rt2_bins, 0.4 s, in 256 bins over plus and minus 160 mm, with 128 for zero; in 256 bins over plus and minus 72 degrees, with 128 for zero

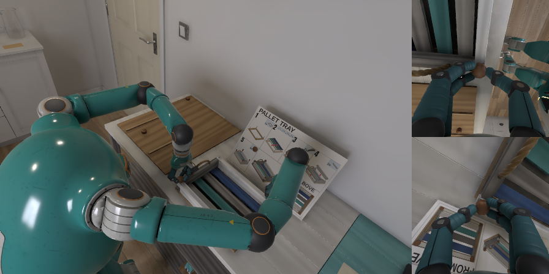R 578 -406 906, -1 -1 -100, -51 86 -1, 15, tips 0 -15 144, 12 18 146, -12 18 146. L 353 -92 905, 0 1 -100, -100 -4 0, 16, tips 0 17 145, 12 -16 146, -12 -17 146. Base. Camera -51 -575 1683, 55 51 -66, 74 -67 10

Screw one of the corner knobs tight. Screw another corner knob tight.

0 128 128 128 128 128 128 253 128 128 128 128 128 128 128 128 128 127 130 128 128 129 79 253 128 128 128 128 128 128 128 128 128 128 128 128
